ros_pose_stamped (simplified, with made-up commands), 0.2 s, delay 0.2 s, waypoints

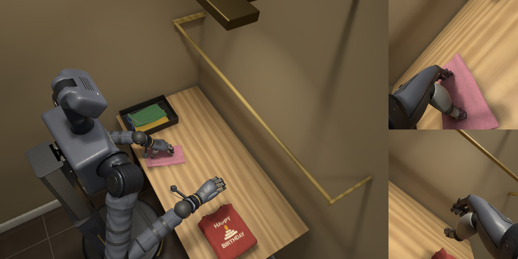R 426 -339 1021, 64 2 -77, 77 3 64, 45, tips 15 17 125, 21 76 125, 4 77 125, -13 78 122, -28 80 109. L 388 51 815, 2 -2 -100, -90 44 -2, 96, tips 15 11 123, 21 -103 125, 5 -106 125, -13 -105 122, -28 -103 103. Base. Camera -48 -697 2248, 39 44 -81, 78 -62 4
right_pose: {position: {x: 0.4256, y: -0.3387, z: 1.0213}, orientation: {x: 0.652, y: 0.677, z: 0.244, w: 0.238}}
right_gripper: {position: 0.0450}
right_thumb: {thumb_x: 0.0152, thumb_y: 0.0167, thumb_z: 0.1247}
right_index: {index_x: 0.0211, index_y: 0.0763, index_z: 0.1251}
right_middle: {middle_x: 0.0040, middle_y: 0.0771, middle_z: 0.1255}
right_ring: {ring_x: -0.0130, ring_y: 0.0777, ring_z: 0.1218}
right_little: {little_x: -0.0278, little_y: 0.0797, little_z: 0.1093}
left_pose: {position: {x: 0.3879, y: 0.0510, z: 0.8153}, orientation: {x: -0.530, y: 0.848, z: -0.012, w: 0.003}}
left_gripper: {position: 0.0960}
left_thumb: {thumb_x: 0.0150, thumb_y: 0.0108, thumb_z: 0.1227}
left_index: {index_x: 0.0214, index_y: -0.1026, index_z: 0.1253}
left_middle: {middle_x: 0.0047, middle_y: -0.1056, middle_z: 0.1253}
left_ring: {ring_x: -0.0129, ring_y: -0.1046, ring_z: 0.1217}
left_little: {little_x: -0.0281, little_y: -0.1033, little_z: 0.1029}
base: {forward: 0.0000, left: 0.0000, turn_left: 0.000}

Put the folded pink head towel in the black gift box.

right_pose: {position: {x: 0.4251, y: -0.3386, z: 1.0207}, orientation: {x: 0.652, y: 0.677, z: 0.244, w: 0.238}}
right_gripper: {position: 0.0451}
right_thumb: {thumb_x: 0.0145, thumb_y: 0.0166, thumb_z: 0.1250}
right_index: {index_x: 0.0210, index_y: 0.0746, index_z: 0.1250}
right_middle: {middle_x: 0.0040, middle_y: 0.0772, middle_z: 0.1255}
right_ring: {ring_x: -0.0129, ring_y: 0.0774, ring_z: 0.1218}
right_little: {little_x: -0.0277, little_y: 0.0790, little_z: 0.1092}
left_pose: {position: {x: 0.3662, y: 0.0740, z: 0.8121}, orientation: {x: -0.622, y: 0.783, z: -0.008, w: 0.005}}
left_thumb: {thumb_x: 0.0159, thumb_y: 0.0070, thumb_z: 0.1233}
left_index: {index_x: 0.0214, index_y: -0.1040, index_z: 0.1252}
left_middle: {middle_x: 0.0040, middle_y: -0.1035, middle_z: 0.1254}
left_ring: {ring_x: -0.0128, ring_y: -0.1043, ring_z: 0.1217}
left_little: {little_x: -0.0281, little_y: -0.1035, little_z: 0.1028}
base: {forward: 0.0000, left: 0.0000, turn_left: 0.001}
